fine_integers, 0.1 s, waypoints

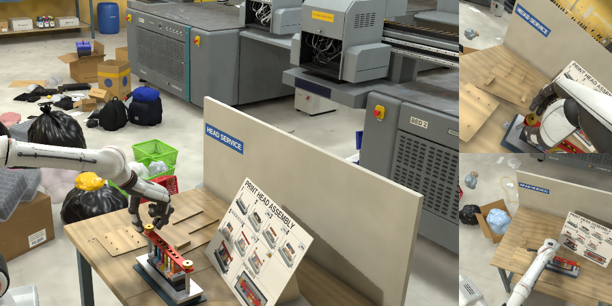R 545 95 155, -1 1 -100, 97 26 -1, 37, tips 20 36 177, 34 95 178, 8 95 177, -14 59 84, -31 56 76. Base. Camera 229 -1426 1055, 33 86 -39, 94 -35 3
54534,9501,15454,-19021,-24809,-63,3748,2001,3618,17657,3415,9515,17792,831,9476,17718,-1425,5903,8387,-3074,5625,7622,0,0,0

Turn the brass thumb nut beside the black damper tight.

54636,9474,15440,-19021,-24807,-56,3962,2019,3515,17644,3421,9605,17788,829,9577,17713,-1430,5793,8956,-3000,5602,8101,6,0,-1
